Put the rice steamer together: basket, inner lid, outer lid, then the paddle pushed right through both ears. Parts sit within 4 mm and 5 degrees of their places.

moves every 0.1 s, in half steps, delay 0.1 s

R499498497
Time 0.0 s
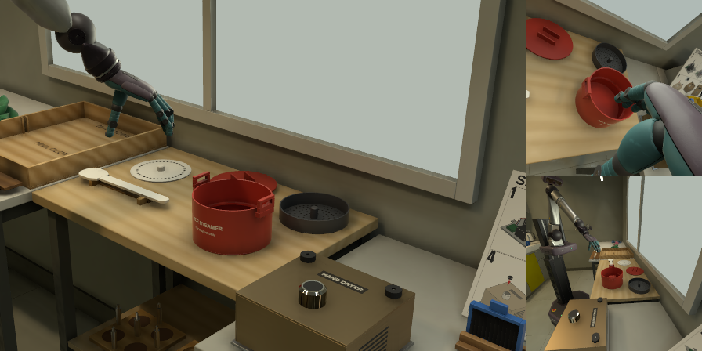C522 R437623611500600500595500530096t515488623i521606624m504606625r487607622l472604602e351510580

B504499500
B513495500
B526490500
B539486500
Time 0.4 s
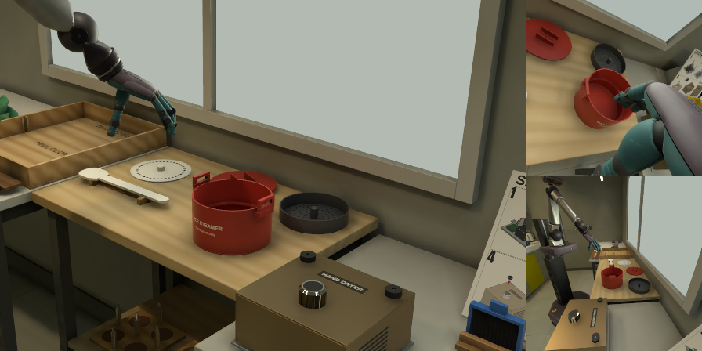C522 R439622611500600500595500530096t515488623i521606624m504606625r487607622l472604602e353510580

B550482500
B557480501
B561478501
B561478500
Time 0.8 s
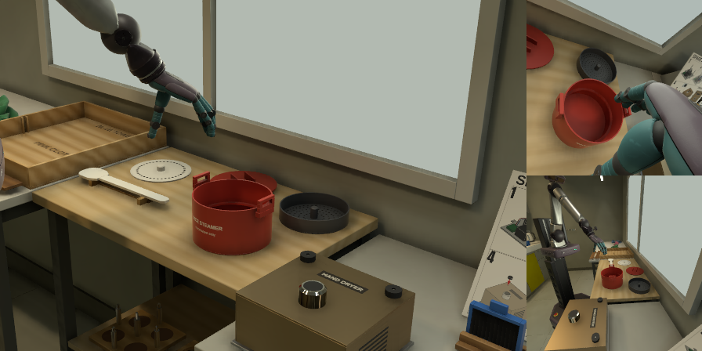C522 R462623610500600500595500530096t515488623i521606624m504606625r487607622l472604602e373510579

B559478500
B553481500
B545484501
B533488500
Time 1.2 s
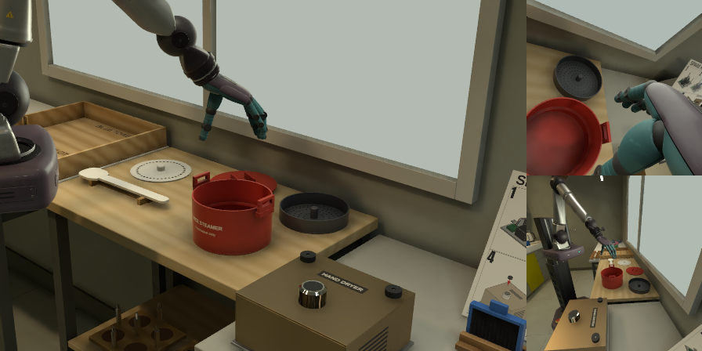C522 R487623609500600500595500530096t515488623i521606624m504606625r487607622l472604602e399509578

R494498500 B520493500
B508497500
hold
hold
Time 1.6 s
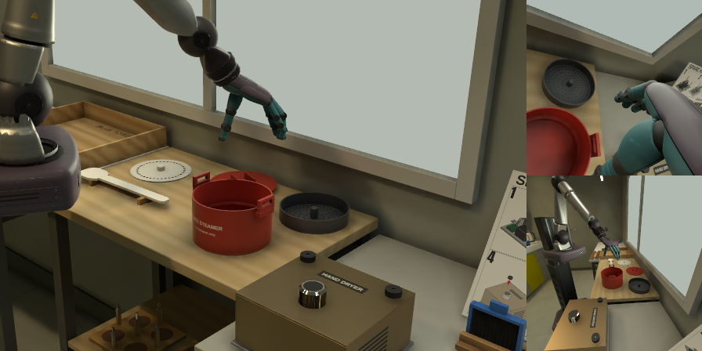C522 R495623608500600500595500530096t515488623i521606624m504606625r487607622l472604602e409509577

hold
hold
hold
hold
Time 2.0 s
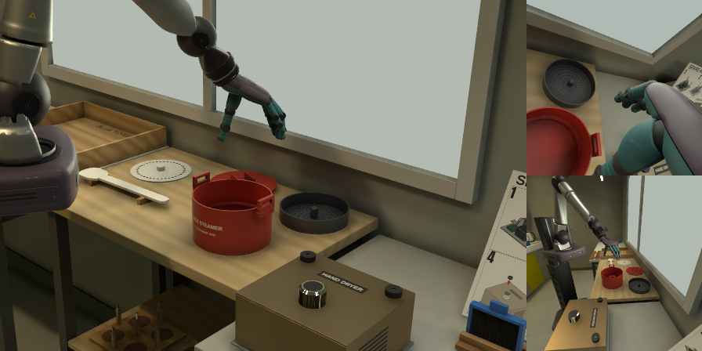C522 R494623609500600500595500530096t515488623i521606624m504606625r487607622l472604602e409510578

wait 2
Rr500497501
Ri501500500m501500500r500476499l501488505
Ri502500500m502500500r501442481l505457504
Rr502439455l507437481
Ri502500500r503460449l506449455
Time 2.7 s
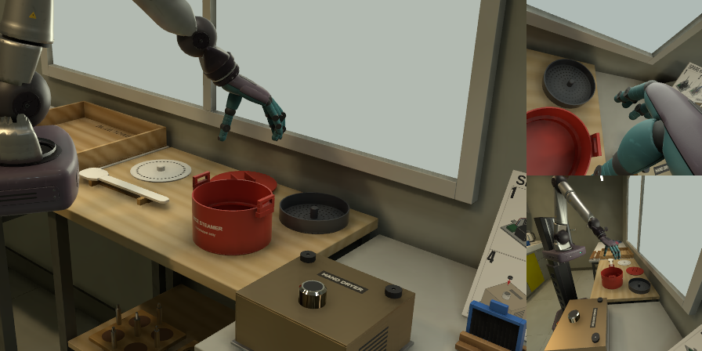C522 R494623609500600500595500530096t515488623i522605624m505606625r487580620l473589608e409510577

Rl502476457
Rr501499487l500498476
Rl501500494
R502502501t500508501i500489501m500492500r500500496l501500496
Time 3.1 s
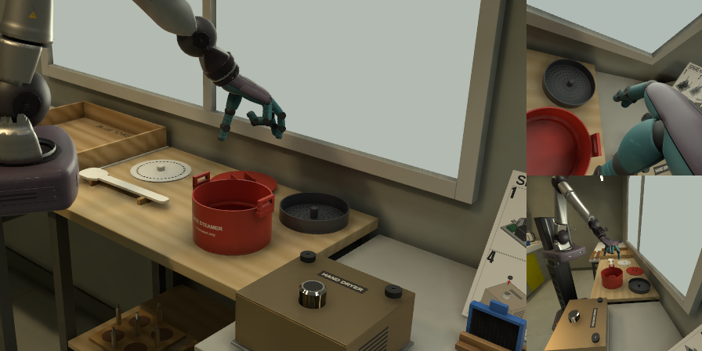C522 R494623609500600500595500530096t515488623i524605624m506606625r490540570l478539564e409510577

R510510508t500512501i500485501m500488500
R522522520t500513501i500486500m500488500
R541538538500498500500t500512500i500489500m500488500
R555550552t500513500i500488500m500488500
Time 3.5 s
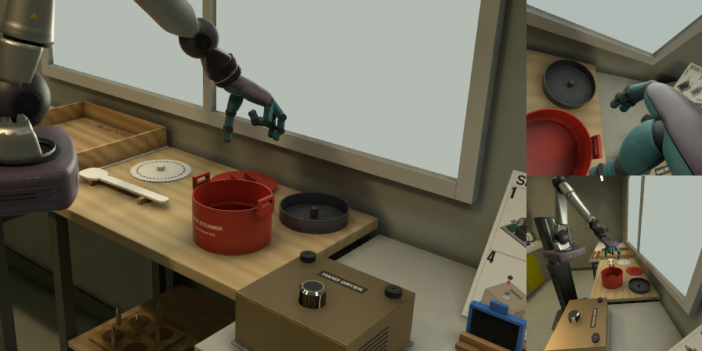C522 R496624610500600500595500530079t515499624i524591625m506596625r490540566l479539560e411510579

R566562562t500513500i500487500m500488500
R571568566500498500500t500513500i500488500m501488500
R574572570501496498500t500511500i500495500m501488500
R574574570t500509500i500495500m500489500
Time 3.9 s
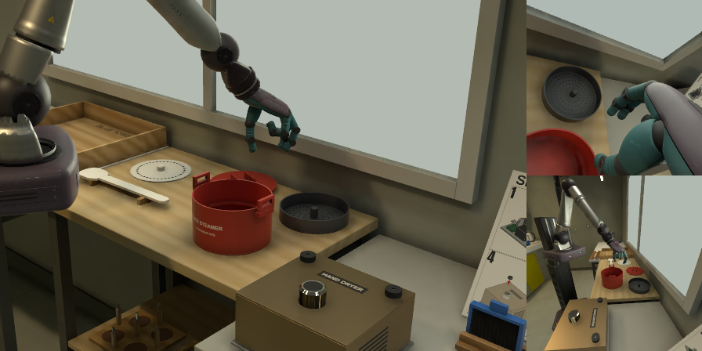C522 R506634619499600499595501531050t515513624i524577625m506581625r490540566l479539560e424517588

R573576567t500502500i500496500m500495500
R571578566503498499500t500502500m500497500
R569580566t500505499i500497499m500497499l500500499
R566580562501496498500t500501500i500499500m500499500
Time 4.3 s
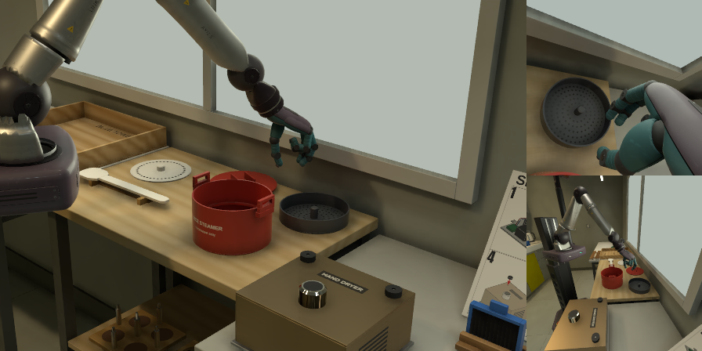C522 R518646631500600500594501533036t515520624i524571625m506572625r490540566l479539560e438529599

R560580556t500507499i500496500m500496499r500501499
R549574545t500499500i500501500m500501500r500501500
R533562530i500501500
R519544516l500500501
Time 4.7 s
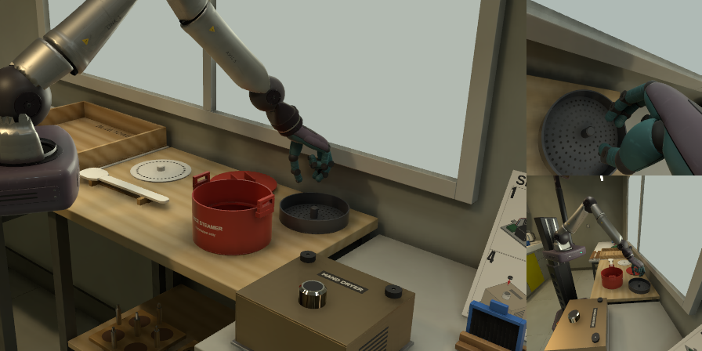C522 R529660641500600499594501535028t515525624i524568625m506569625r490540566l479539559e448543607

R509524506
hold
hold
hold
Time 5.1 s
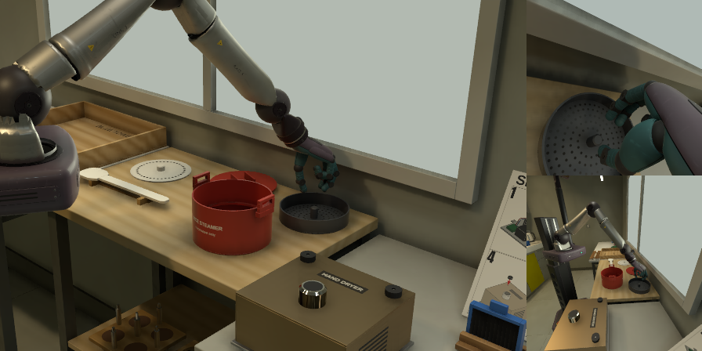C522 R532666643500600500594500535033t515523624i524570625m506571625r490541566l479539560e451549609

hold
hold
hold
R497496497
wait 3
R500514494
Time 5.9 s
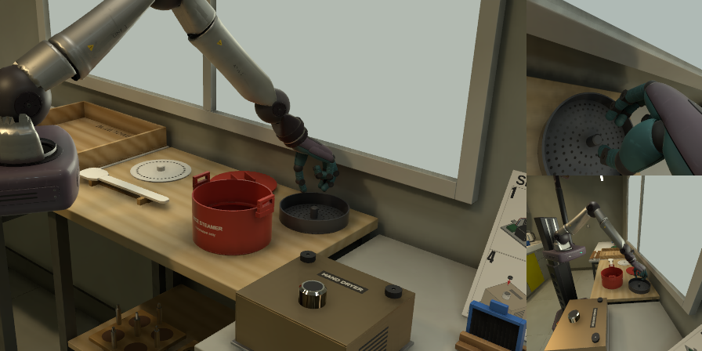C522 R531666643500600500594500535033t515523624i524570625m506571625r490541566l479539560e451549609

R503532493
R504552491
R505560493
R502558494
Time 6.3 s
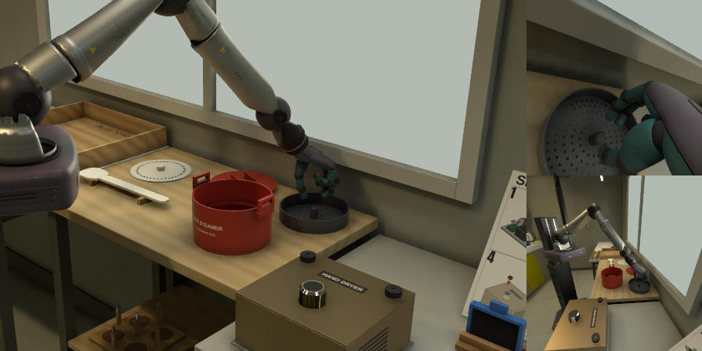C522 R532671643500600500594500535033t515523624i524570625m506571625r490541566l479539560e453551609

R501546496
R500528496
hold
hold
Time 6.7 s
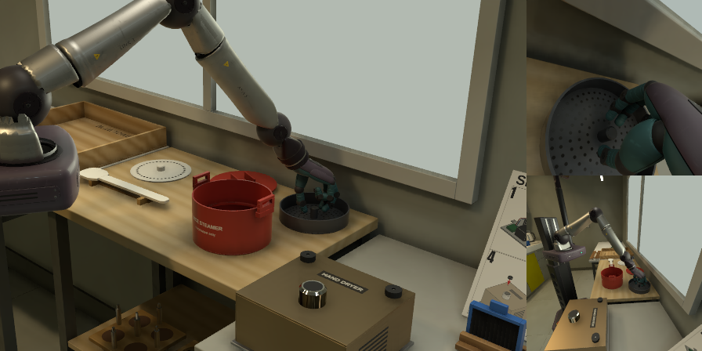C522 R532679642500600500594500535033t515523624i524570625m506571625r490541566l479539560e456557610

hold
hold
Rt500504500i500496500m500496500
hold
Ri500495500m500496500
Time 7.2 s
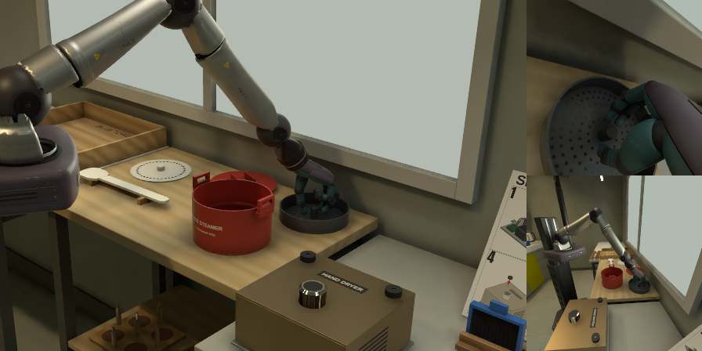C522 R532679642500600500594500535030t515524624i524569625m506569625r490541566l479539560e456558610

Rt500503500i500495500m500496500
Rt500503500i500495500m500496500
Ri500495500m500496500
Rt500503500i500495500m500496500
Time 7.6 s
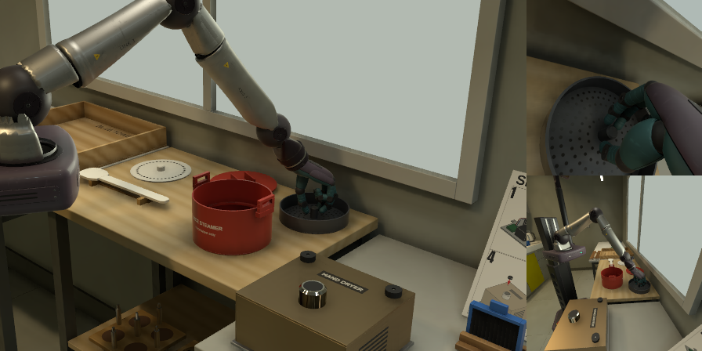C522 R532679642500600500594500535020t515528624i524563625m506564625r490541566l479539560e456558610

Rt500503500i500495500m500496500
Rt500503500i500495500m500496500
Rt500503500i500495500m500496500
Rt500499500i500499500m500495500
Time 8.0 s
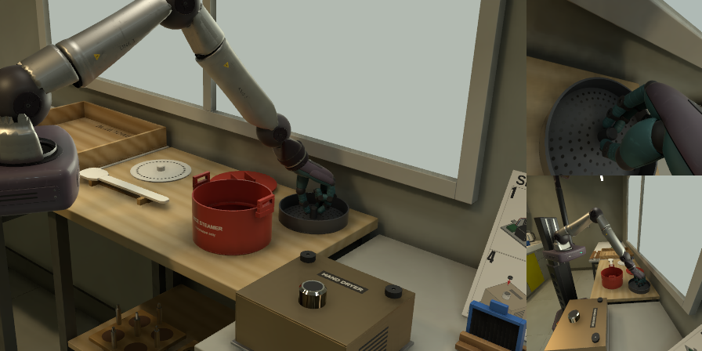C522 R532679642500600500594500535013t515531624i524558626m506560625r490541566l479539560e456558610

Rt500502499i499498499m500499499
Rt501509497i499495498m500497498r500500498l500501498
Rt501514497i499494498m500497498r500500497l501500497
R498490499
R498474499t501511497m499496498r500500497l501501497
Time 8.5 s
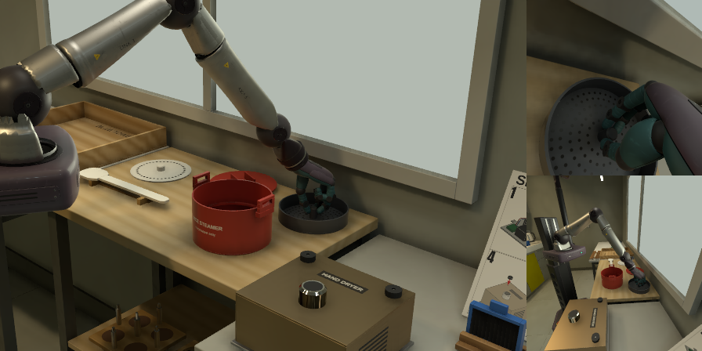C522 R532679642500600500594500535010t515532624i524556625m507558625r490541564l479539558e456558610

R499448497i498494498m499495498r500500497l501500497
R497420497
R490396492r500500497l500500498
R479382488t501512496i499493497m500494497l500500498
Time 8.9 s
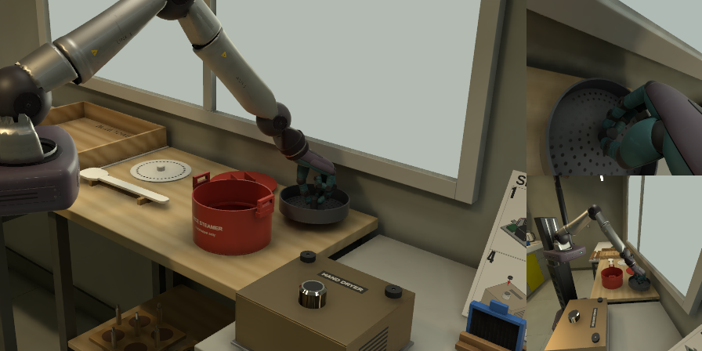C522 R532671642500600500594500534010t515532624i524557626m506558625r491540561l480539555e454553609

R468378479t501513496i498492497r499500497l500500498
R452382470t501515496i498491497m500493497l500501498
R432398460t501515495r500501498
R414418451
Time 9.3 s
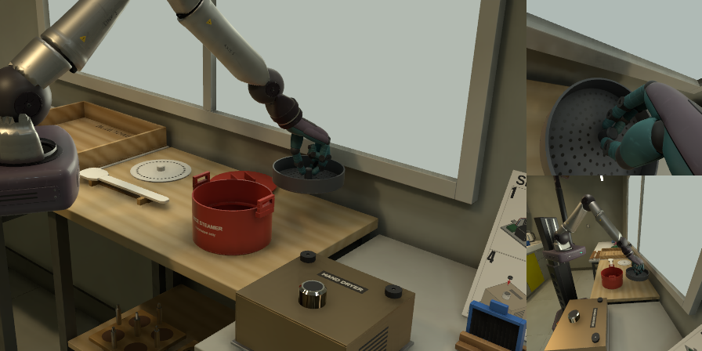C522 R527651639501600500594499534009t515533624i524556625m506558625r490540558l479540552e445538605

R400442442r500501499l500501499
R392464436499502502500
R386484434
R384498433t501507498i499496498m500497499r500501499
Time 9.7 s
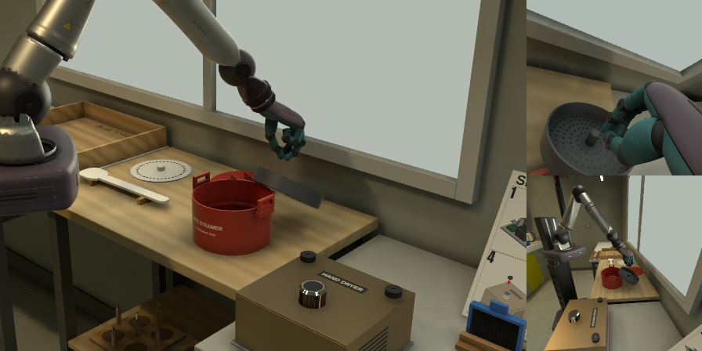C522 R511642630501600500594499534000t515542621i522551624m506553622r490541557l478541551e433525597

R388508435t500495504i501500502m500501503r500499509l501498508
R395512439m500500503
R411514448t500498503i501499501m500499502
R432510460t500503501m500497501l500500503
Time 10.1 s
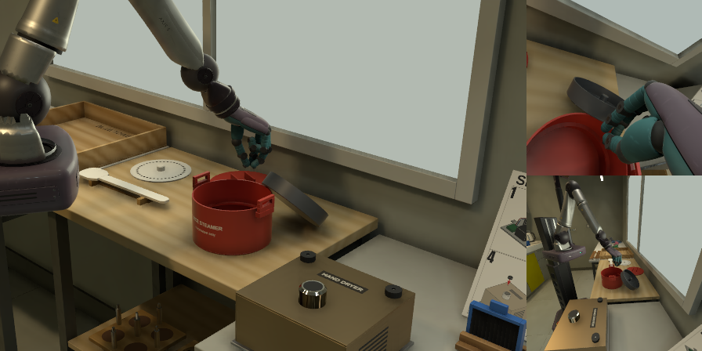C522 R493643620500600500594500534000t515538624i523552626m506553625r490540565l479539558e424518592

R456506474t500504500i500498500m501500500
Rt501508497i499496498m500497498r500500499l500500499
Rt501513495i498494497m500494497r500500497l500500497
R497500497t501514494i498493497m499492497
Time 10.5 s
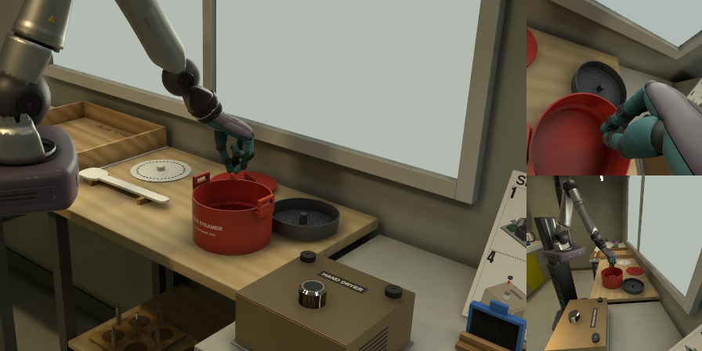C522 R485644616500600500594500534000t515541624i523549625m506551625r490540565l479539559e420515589

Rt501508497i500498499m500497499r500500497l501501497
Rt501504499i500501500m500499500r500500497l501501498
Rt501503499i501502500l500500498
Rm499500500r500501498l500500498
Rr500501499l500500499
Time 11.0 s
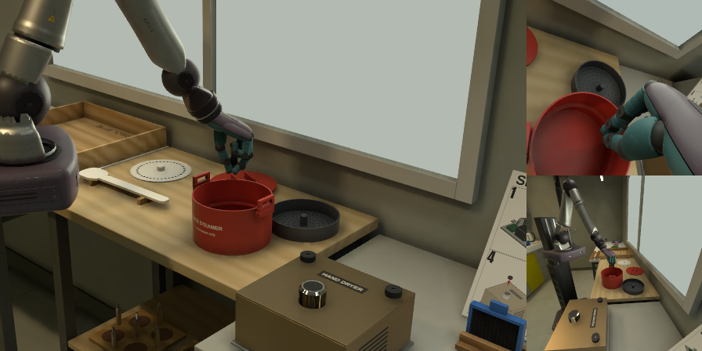C522 R485644616500600500594500534000t514540624i523547625m507550625r490540561l479540555e420515589

Rr500501500l500500501
Rm500499499l500500501
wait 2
R512498503t500503499i501503501
R531500510t500496500i502511503m501507501r500500502l500500502
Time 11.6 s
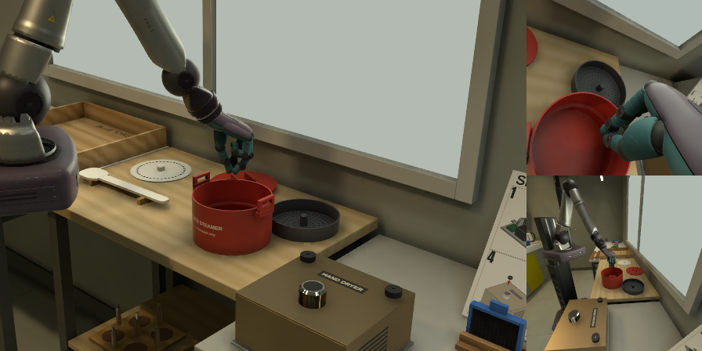C522 R485644616500600500594500534000t514540624i523547625m506550625r490541561l479540555e420515589

R556502522t500486500i502518502m501517501r499500503l500500503
R578506531500502500500t500482500i501520501m500519501r499501503
R596512535i500517500m500515500r500500502
R607520540i499510499r500500502l500500501
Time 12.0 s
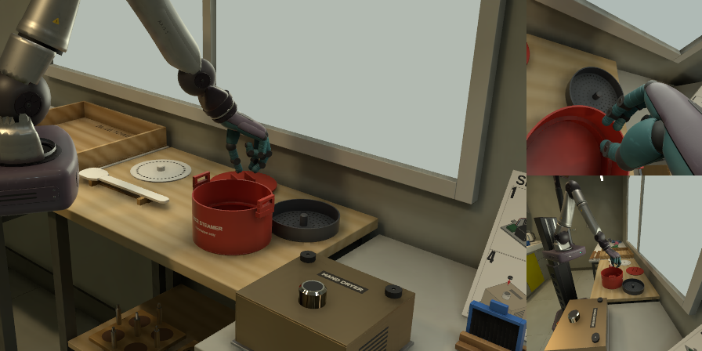C522 R495645620500600499594501533024t514527624i525565627m507566626r490542564l478540558e425518591

R609530540501502498500t501498500i499504499
R606540542r500499501
R599554539503504499500r500499501l501500501
R589566535
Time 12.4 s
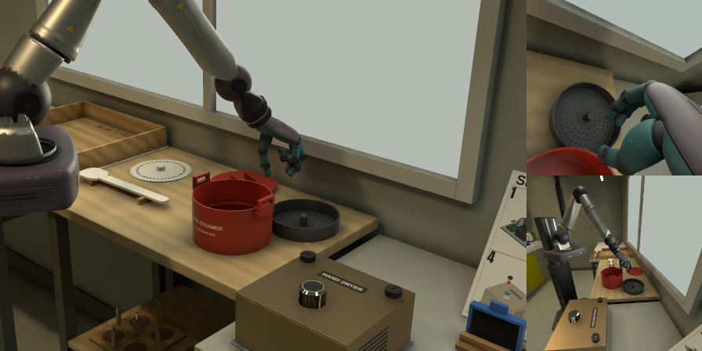C522 R513650627500600499595501532033t515522624i524571626m507571625r490541565l478540559e436526597

R571578526l501499501
R551582518501502498500
R529572509
R514552503
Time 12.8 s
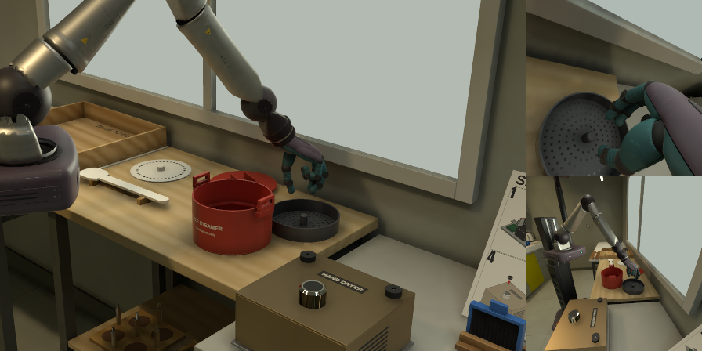C522 R525663631499600500595501531033t515522624i524571626m507571625r490540566l479539560e448539602

R504530500
hold
hold
hold
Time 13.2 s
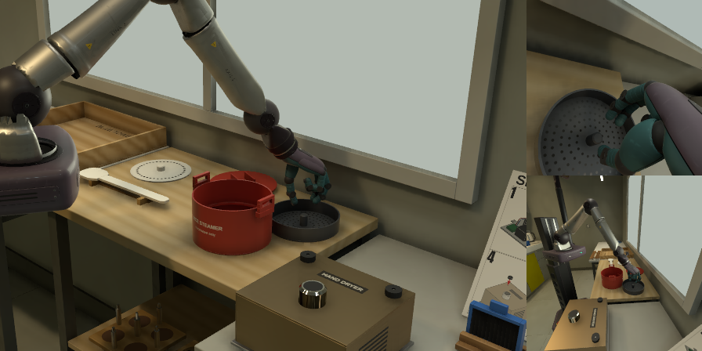C522 R526669632500600500595500531033t515522624i524571626m507571625r490540566l479539560e452545604

hold
R498510499
R498524499
R498540499
R499548497
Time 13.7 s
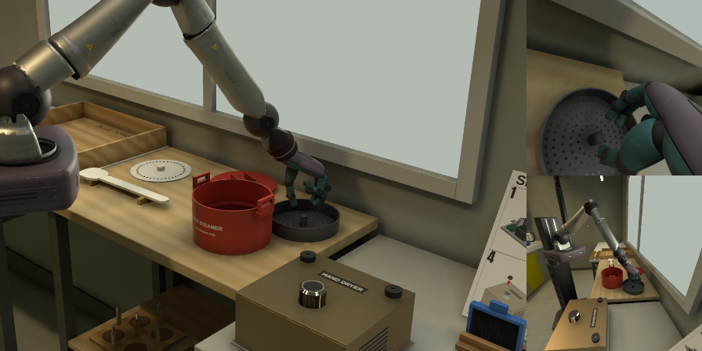C522 R526671632500600500595500531033t515522624i524571626m507571625r490540566l479539560e452546604

R499546497
R497538497
hold
R499510497
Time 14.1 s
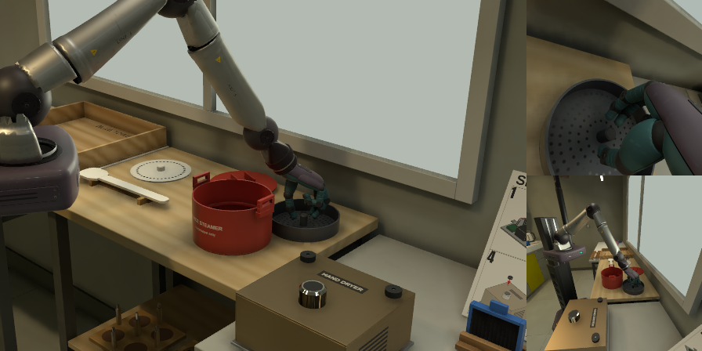C522 R526678632500600500595500531033t515522624i524571626m507571625r490540566l479539560e455552606

hold
hold
hold
Rt500505500i500494500m500495500
hold
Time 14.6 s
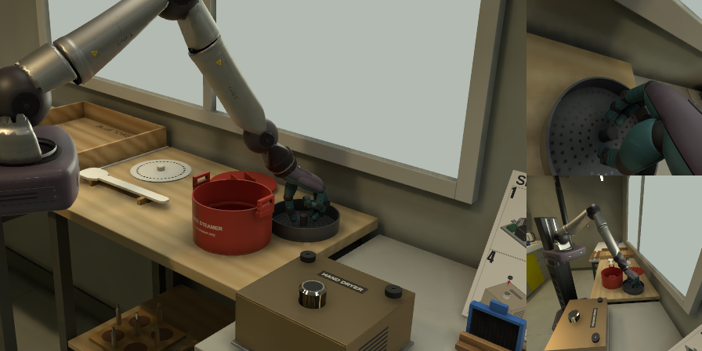C522 R526679632500600500595500531033t515522624i524571626m507571625r490540566l479539560e456553606

Ri500494500m500495500
Rt500504500i500494500m500495500
Rt500504500i500494500m500495500
Rt500504500i500494500m500495500
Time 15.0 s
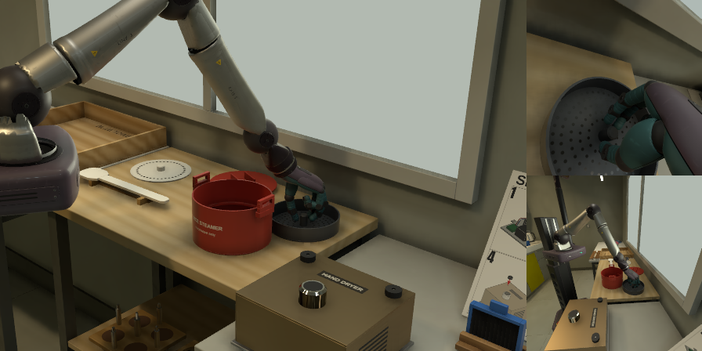C522 R526679632500600500595500531020t515528624i524563626m507564625r490540566l479539560e456553606

Rt500504500i500493500m500495500
Rt500504500i500493500m500495500
Rt500502500i500493499m500495500
Rt500506498i499497498m500498498l500500499
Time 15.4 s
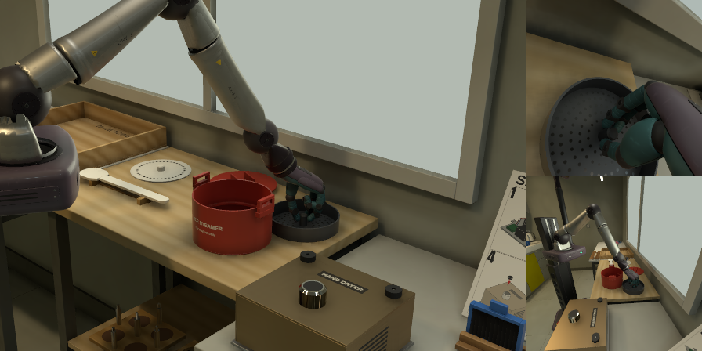C522 R526679632500600500595500531012t515531625i525557626m507559626r490540566l479539560e456553606

Rt501513496i498495497m499496497r500500497l500500498
Rt502519493i498494497m499494496l501500497
R499494497t502517494r500500497
R499480497t502516495i498492497m500492497r500500497l501501497
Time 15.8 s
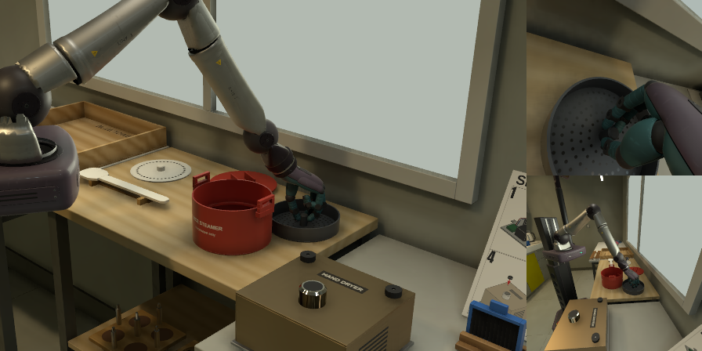C522 R526679632500600500595500531009t515533624i524556625m506559625r490540563l479539557e456553606

R501460498i498491497r500500497
R506430500m500491496l500500498
R509404504r500500497l500500498
R513382505
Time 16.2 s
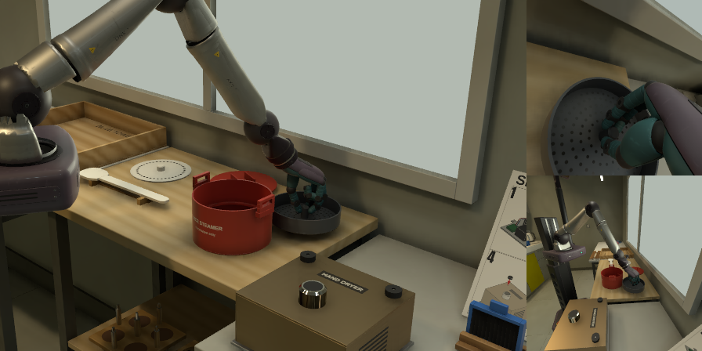C522 R526673632500600500595500531009t515533624i524555625m506559625r490540561l479540555e454549605

R511370504500498500500i498492497r500501497l500501498
R504364500
R488366491
R457390479r500501499l500501499
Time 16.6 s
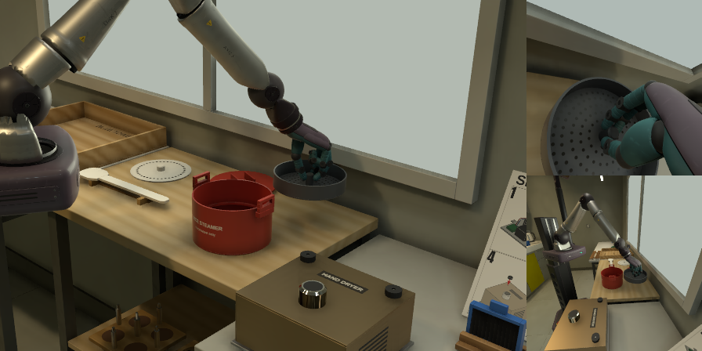C522 R528652633500600500595500531009t515533624i525555625m506559625r490541558l479540553e446537601

R421420467500498500500
R395458457
R380486449r499501499l500501499
R375508447499498502500
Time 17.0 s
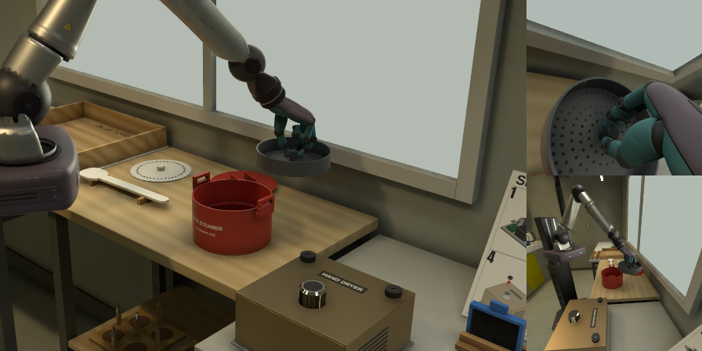C522 R516639628501600500595499532009t515533624i525555625m506559625r490542557l478541552e434525596

R374518448
R380522451
R389522454
R412518461500498500500
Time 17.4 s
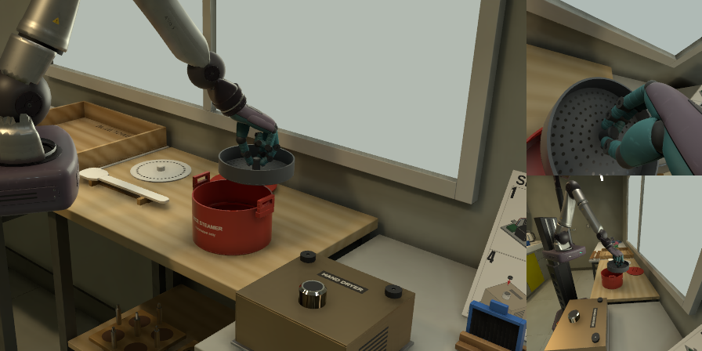C522 R496642620500600500595500533009t515533624i525555625m506559625r489542556l478542551e424518592

R438512471
R465506484
R484502492
hold
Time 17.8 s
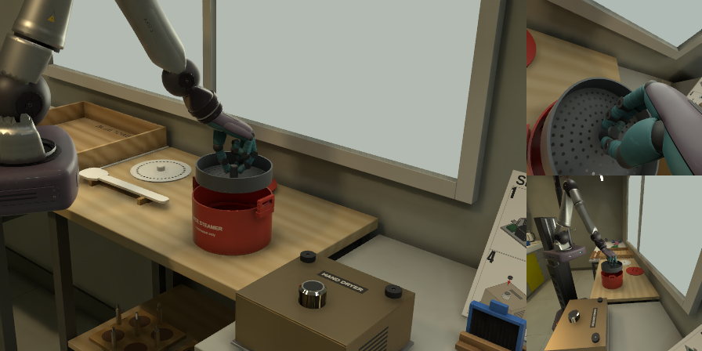C522 R486644616501600500594499533009t515533624i525555625m506559625r489542556l478542551e420516590

hold
hold
R496512499
R496528499503500499500
R496548499503500497500
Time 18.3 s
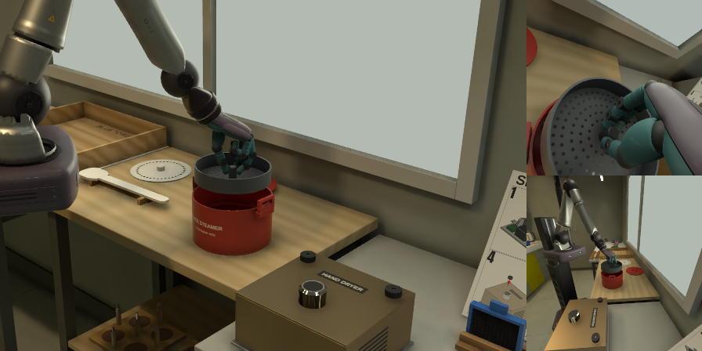C522 R485645616500600500594500533009t515533624i525555625m506559625r489542556l478542551e420516590

R498558499
R499568497
R496570499
R497568497
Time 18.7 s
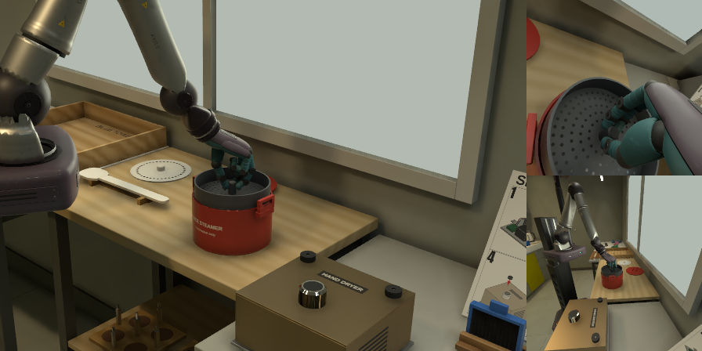C522 R485655616502600501594498533009t515533624i525555625m506559625r489542556l478542551e429521593

R499560497
R499548497
R499536497
hold
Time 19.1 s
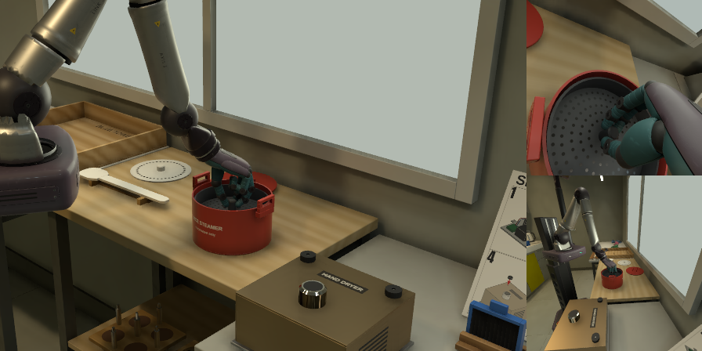C522 R485665616502600501594498533009t515533624i525555625m506559625r489542556l478542551e438528598

hold
R498500499
hold
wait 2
R499500497t501508498i499496499m500496499
